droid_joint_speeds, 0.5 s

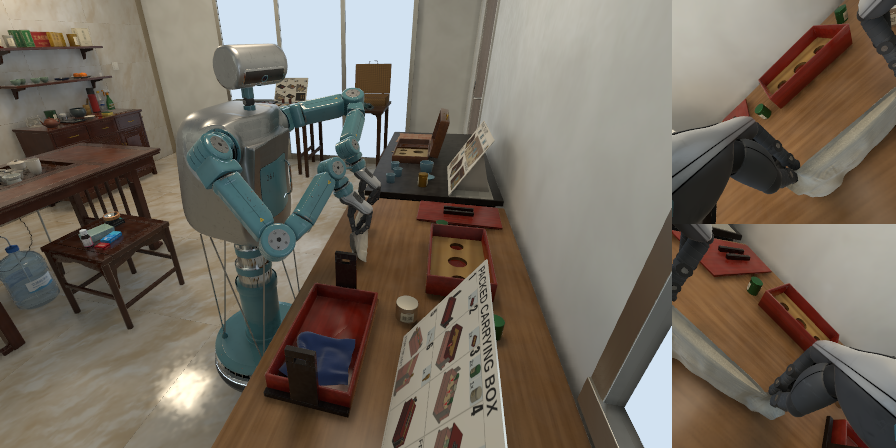R joints 49 17 -51 119 22 -110 57, 448 -63 116, -14 0 -99, 99 5 -14, 0, tips 14 38 125, 24 45 124, 5 49 125. L joints 112 37 -120 127 54 -69 102, 440 140 118, -14 -1 -99, -99 -4 14, 0, tips 14 -37 124, 25 -46 124, 4 -51 125. Torso joints 279. Base. Camera 661 -1033 664, -25 85 -47, 96 27 -3

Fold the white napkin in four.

[0.40, 0.18, -0.32, 0.17, 0.56, -0.06, 0.51, 1.00, 0.000, 0.000, 0.000, 0.000, 0.000, 0.000, 0.000, 0.000, 0.000, 0.12, 0.06, 0.07, 0.18, 0.25, -0.08, -0.01, 1.00, 0.000, 0.000, 0.000, 0.000, 0.000, 0.000, 0.000, 0.000, 0.000, -0.001, 0.000, 0.000, 0.000]
